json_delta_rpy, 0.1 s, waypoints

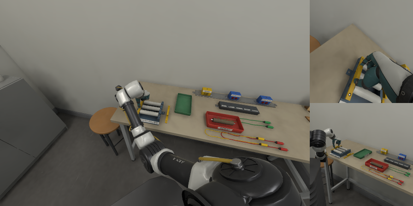R 593 -243 911, 0 0 -100, 73 -68 0, 30, tips 15 16 124, 15 75 125, 6 45 62, -10 42 56, -22 42 51. Base. Head -30 42. Camera 86 -44 1440, 61 -37 -70, -50 -87 2

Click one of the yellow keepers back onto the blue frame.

{"arm": {"position": {"x": -0.5, "y": -0.2, "z": -11.5}, "rotation": {"roll": -0.1, "pitch": 0.1, "yaw": 0.5}, "grip": 0.15, "thumb": {"thumb_x": 0.8, "thumb_y": 15.8, "thumb_z": -3.0}, "index": {"index_x": 1.7, "index_y": -14.6, "index_z": -2.8}, "middle": {"middle_x": 0.0, "middle_y": -0.4, "middle_z": 0.2}, "ring": {"ring_x": -0.1, "ring_y": 0.2, "ring_z": -0.1}, "little": {"little_x": 0.5, "little_y": -0.4, "little_z": 0.3}}, "base": {"forward": 0.2, "left": -0.6, "turn_left": 0.0}, "head": {"pan": 0.3, "tilt": 0.0}}
